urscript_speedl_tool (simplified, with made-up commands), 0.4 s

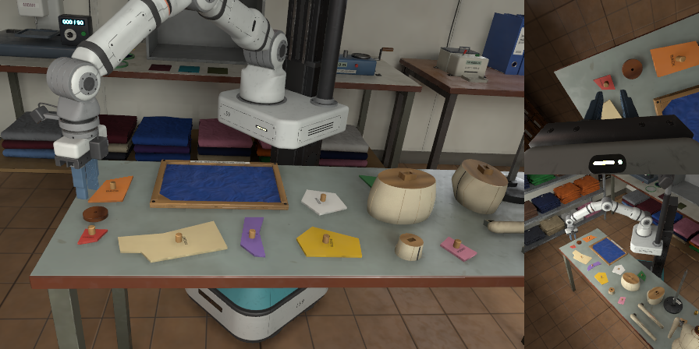R -321 447 770, 0 100 1, 18 -1 98, 31. Base. Camera 1294, 3 45 89, 100 -7 0

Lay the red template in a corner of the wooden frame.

speedl(in_tool([-0.002, -0.021, 0.063, 0.00, 0.01, 0.06]), a=5)
rq_move(184)
set_base([0.000, 0.000, 0.000])
